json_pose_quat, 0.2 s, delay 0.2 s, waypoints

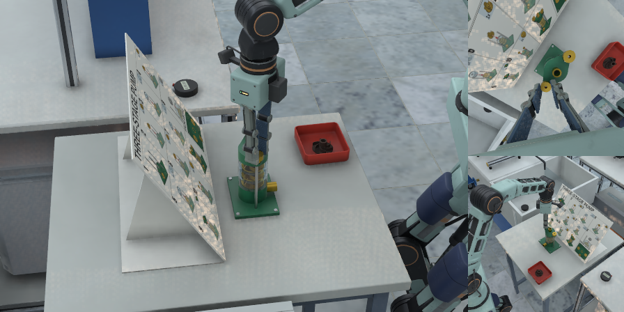R 516 242 159, 0 0 -100, -45 -89 0, 24. Base. Camera 466 1402 1059, 6 -78 -62, -100 -8 0
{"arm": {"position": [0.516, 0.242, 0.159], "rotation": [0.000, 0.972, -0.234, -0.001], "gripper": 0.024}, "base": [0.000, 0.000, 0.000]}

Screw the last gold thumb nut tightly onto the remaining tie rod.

{"arm": {"rotation": [0.001, 0.982, -0.189, -0.002], "gripper": 0.014}}
